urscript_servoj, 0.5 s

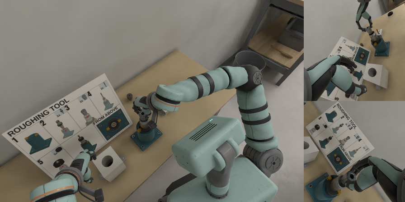R joints 152 39 -80 93 -106 91 -142, 456 109 227, 0 0 -100, 89 46 0, 25, tips 14 20 105, 20 58 105, 6 58 104. L joints -27 100 110 117 164 -126 73, 335 337 247, 0 0 -100, -95 31 0, 52, tips 13 -7 104, 20 -71 105, 6 -71 106. Torso joints 94. Camera 133 205 816, 51 -21 -83, -43 -90 -3
servoj([2.6593, 0.6768, -1.3898, 1.6265, -1.8546, 1.5961, -2.4813]) # right
rq_move(176) # right
set_thumb([0.014, 0.020, 0.105]) # right
set_index([0.020, 0.058, 0.105]) # right
set_middle([0.006, 0.058, 0.104]) # right
servoj([-0.4785, 1.7490, 1.9118, 2.0483, 2.8576, -2.2075, 1.2674]) # left
rq_move(91) # left
set_thumb([0.013, -0.007, 0.104]) # left
set_index([0.020, -0.071, 0.105]) # left
set_middle([0.006, -0.071, 0.106]) # left
set_torso([0.094])

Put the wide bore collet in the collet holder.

servoj([2.6571, 0.6819, -1.3901, 1.6315, -1.8549, 1.5949, -2.4811]) # right
rq_move(223) # right
set_thumb([0.015, 0.037, 0.100]) # right
set_index([0.019, 0.049, 0.103]) # right
set_middle([0.005, 0.052, 0.103]) # right
set_index([0.020, -0.072, 0.105]) # left
